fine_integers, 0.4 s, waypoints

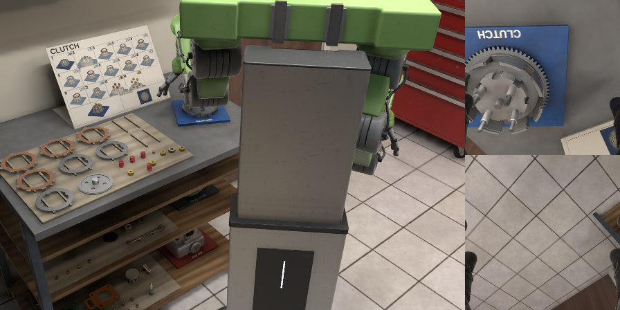R 349 -297 85, 0 0 -100, 0 100 0, 126, tips 18 -74 147, 18 74 147, -18 74 147, -18 -74 147. L 603 347 116, -1 -1 -100, -24 97 -1, 126, tips 18 98 131, 18 -104 128, -18 -75 146, -18 75 146. Base. Camera -1082 102 976, 83 3 -55, 6 -100 3
34932,-29690,8527,-1,-31397,-14,12610,1844,-7382,14668,1842,7364,14674,-1842,7364,14674,-1842,-7364,14674,60287,34676,11646,3784,-31118,107,12610,1842,9834,13081,1842,-10414,12774,-1842,-7500,14589,-1842,7496,14597,0,0,0

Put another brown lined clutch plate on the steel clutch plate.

34911,-29658,8547,-2,-31400,-17,12610,1844,-7381,14668,1842,7362,14674,-1842,7362,14674,-1842,-7362,14674,48908,44541,10553,2537,-31129,92,12610,1842,9828,13086,1842,-10493,12597,-1842,-7491,14596,-1842,7549,14637,-1,-3,-4
